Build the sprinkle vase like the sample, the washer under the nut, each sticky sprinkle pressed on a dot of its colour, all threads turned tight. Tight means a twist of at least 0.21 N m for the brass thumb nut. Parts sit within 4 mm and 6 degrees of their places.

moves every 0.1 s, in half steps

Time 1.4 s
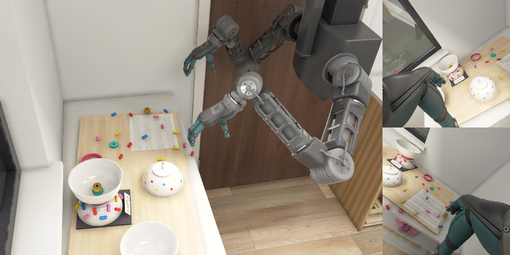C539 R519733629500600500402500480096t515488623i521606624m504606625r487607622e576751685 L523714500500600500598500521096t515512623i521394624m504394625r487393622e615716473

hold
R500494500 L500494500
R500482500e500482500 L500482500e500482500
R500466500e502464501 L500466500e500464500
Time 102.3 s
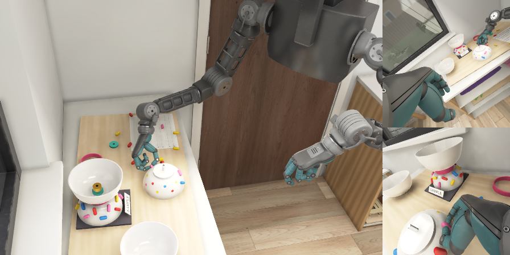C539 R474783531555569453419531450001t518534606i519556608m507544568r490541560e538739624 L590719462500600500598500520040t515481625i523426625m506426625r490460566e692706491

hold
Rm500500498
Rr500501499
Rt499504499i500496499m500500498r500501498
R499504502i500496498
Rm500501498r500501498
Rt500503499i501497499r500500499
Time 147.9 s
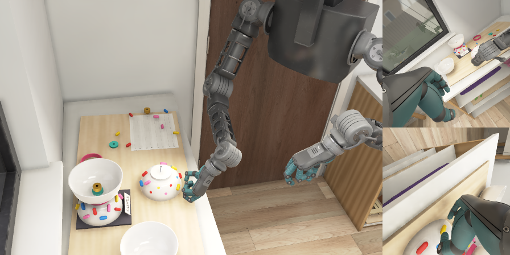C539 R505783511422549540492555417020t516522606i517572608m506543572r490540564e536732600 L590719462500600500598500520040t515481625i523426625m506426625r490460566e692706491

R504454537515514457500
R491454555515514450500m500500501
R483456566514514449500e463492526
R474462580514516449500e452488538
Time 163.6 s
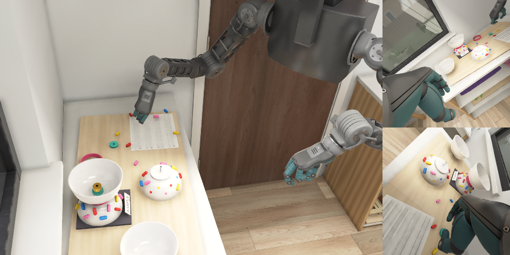C539 R460758579470590532485529405011t517528606i518565607m506544574r490540566e532735650 L590719462500600500598500520040t515481625i523426625m506426625r490460566e692706491

R513504623496492461500t500501500e515494549
R515524622490494469500e535498555
R515540619484494477500e552500558
R515558612479494488500e569506552
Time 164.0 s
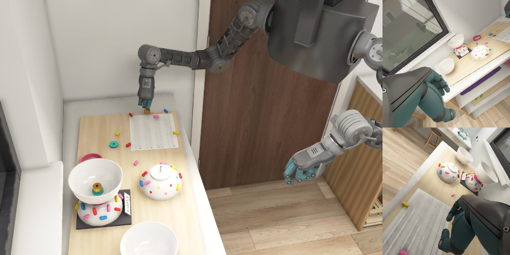C539 R465764608492597521498521402010t517529606i518565608m506543574r490540566e539735662 L590719462500600500598500520040t515481625i523426625m506426625r490460566e692706491

R513570604476494500500e578508542
R514586592473496508500e584512526
R513592577472498512500
R509574547480498511500
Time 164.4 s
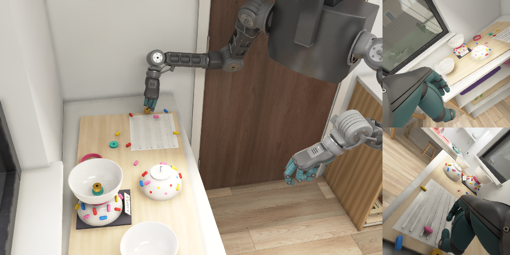C539 R467780624487599502500502400010t517529606i518565608m506543574r490540566e556737668 L590719462500600500598500520040t515481625i523426625m506426625r490460566e692706491

R501546520491498506500
R498522503
hold
hold
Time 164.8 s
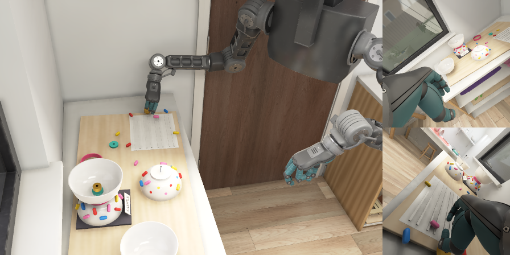C539 R468786627484599498501498400010t517529606i518565608m506543574r490540566e559737668 L590719462500600500598500520040t515481625i523426625m506426625r490460566e692706491

hold
hold
hold
R498498499
hold
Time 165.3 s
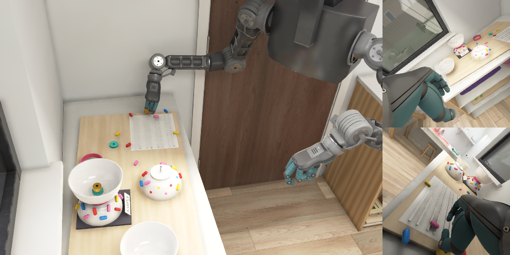C539 R467786627484599498501498400010t517529606i518565608m506543574r490540566e559737668 L590719462500600500598500520040t515481625i523426625m506426625r490460566e692706491

hold
hold
R509514497
R517530492498502499500
R517538492
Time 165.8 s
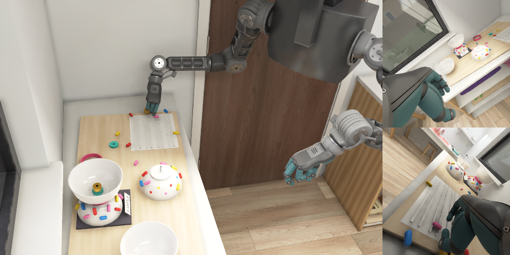C539 R469789626484599498500498400010t517529606i518565608m506543574r490540566e560738668 L590719462500600500598500520040t515481625i523426625m506426625r490460566e692706491

R512536496
R504526498
R500516500
R500508500
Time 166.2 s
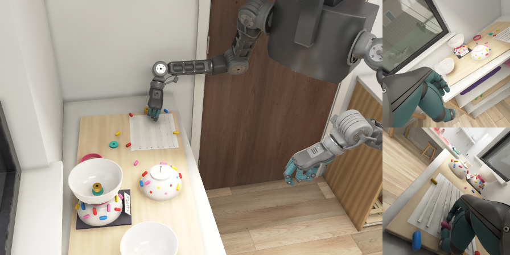C539 R471795625485599498500498400010t517529606i518565608m506543574r490540566e561739666 L590719462500600500598500520040t515481625i523426625m506426625r490460566e692706491

hold
R500502500t500499500
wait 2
R502502501t500504500i500495500
hold
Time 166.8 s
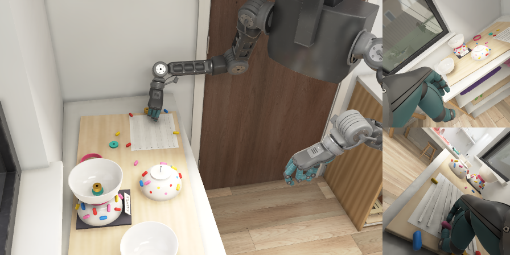C539 R471795625485599498500498400010t517529606i518564608m506543574r490540566e562739666 L590719462500600500598500520040t515481625i523426625m506426625r490460566e692706491

R502500501
R500498500t500503500i500496500
R500496500
R500496500t500502500
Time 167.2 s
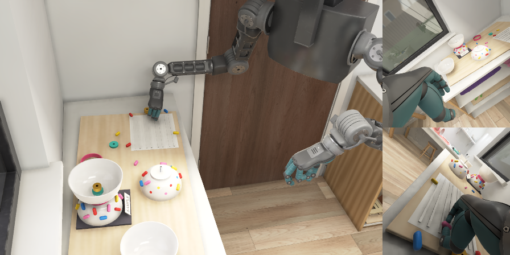C539 R471795625485599498500498400002t517534606i518559608m506543574r490540566e562739666 L590719462500600500598500520040t515481625i523426625m506426625r490460566e692706491

R500496500t500502500i500499500
R500494500t500499499i500498499
R500494500t501502498i501496498m500500498r500500498
R500494500t501504497i501494496m500500497r500500497
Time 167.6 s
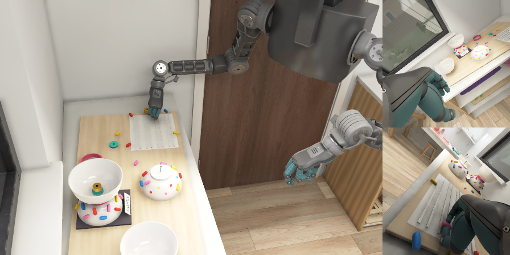C539 R471794625485599498500498400001t517534605i519557607m507543573r490540565e562738667 L590719462500600500598500520040t515481625i523426625m506426625r490460566e692706491

R500492500t501505498m500500497r500500497
R500488500t501506498i501494498m500500497r500500497
Rm500500497r500500497
Rm500500497r500500497
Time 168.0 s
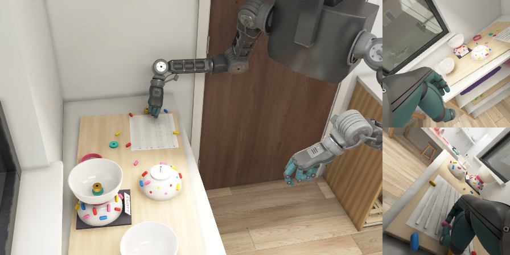C539 R471792625485599498500498400001t518534606i519557608m507543569r490540561e562738667 L590719462500600500598500520040t515481625i523426625m506426625r490460566e692706491

Rt500507497i501493497m500500497r500500497
Rt500505498i501494497m500500497r500501497
R498496499t500504499i501496498m500500497r500501497
R493476495500502500500t500503499
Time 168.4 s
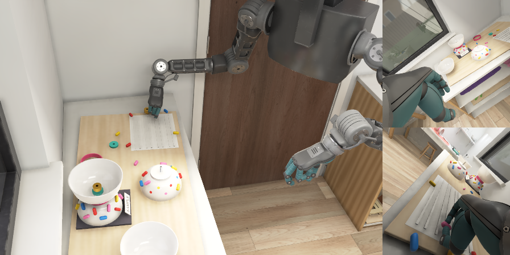C539 R471791625485599498500498400001t517534606i519556608m507543565r490541557e562738667 L590719462500600500598500520040t515481625i523426625m506426625r490460566e692706491

R482454490500508500500t500502499i500497499m500501499r500501500
R451442476499524497500i500498499m500501501r500501502e470506477
R421442460497540493500t500501500m500500503r500500503
R401456449496548492500m500500504r500499503
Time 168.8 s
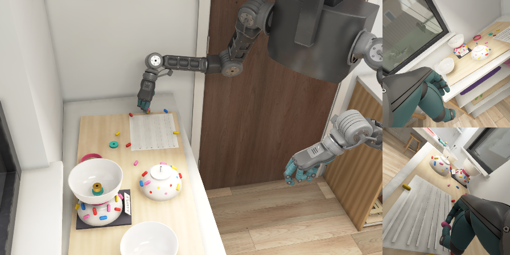C539 R458779619488599500478497402001t517534606i518557608m507544567r490542560e555739663 L590719462500600500598500520040t515481625i523426625m506426625r490460566e692706491

R394474446496550495500i500499499m500500504r500499503
R392490445496548495500t500501499
R390498444496548495500m500500503r500500502e425492426
R389506446497548493500i500498499e425486422
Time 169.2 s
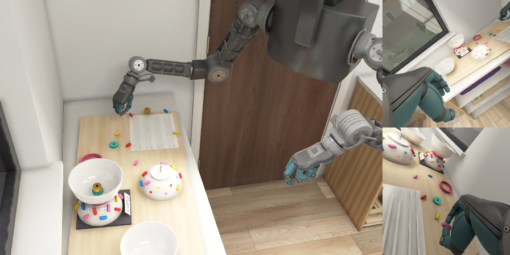C539 R435777607493600501445497417001t517534606i518557608m507544571r490541562e538738649 L590719462500600500598500520040t515481625i523426625m506426625r490460566e692706491

R390512444499548494500t500502499i500497499m499500500e424478421
R394522446498550496500t500503499m500500498r500500499e426468420
R399532450498550496500i501496498m500500497r500500498
R413546457498544496500r500500497
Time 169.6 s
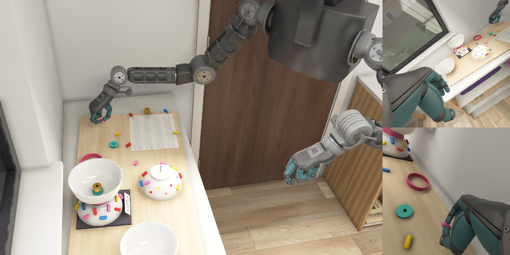C539 R413783596498600501419499442001t517534606i519556608m507544569r490541561e521731632 L590719462500600500598500520040t515481625i523426625m506426625r490460566e692706491

R433554466498538496500i500497498
R463548479498524499500t500502499i500498499
R485536490500510500500m500500501r500500501
R498522499r500500502
